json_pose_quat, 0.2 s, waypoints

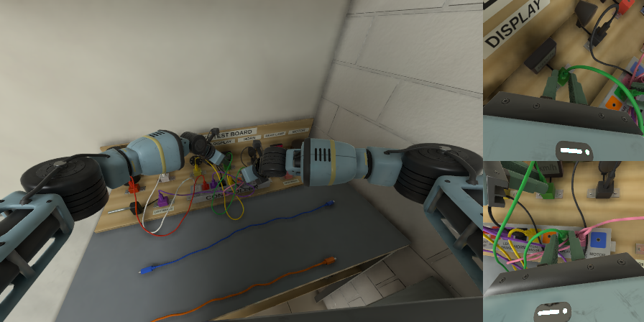R 584 -61 68, 55 29 -78, 46 -89 -1, 21. L 690 29 58, 42 -47 -78, -74 -67 0, 21. Base. Head -4 40. Camera 135 -6 523, 77 -5 -64, -7 -100 0
{"right": {"position": [0.584, -0.061, 0.068], "rotation": [0.081, -0.918, -0.222, -0.318], "gripper": 0.021}, "left": {"position": [0.690, 0.029, 0.058], "rotation": [0.135, 0.861, -0.384, 0.305], "gripper": 0.021}, "base": [0.000, 0.000, 0.000], "head": [-0.069, 0.697]}

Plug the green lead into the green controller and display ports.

{"right": {"position": [0.581, -0.061, 0.088], "rotation": [0.077, -0.919, -0.225, -0.315]}, "left": {"position": [0.688, 0.029, 0.080], "rotation": [0.133, 0.863, -0.383, 0.303]}, "head": [-0.071, 0.695]}
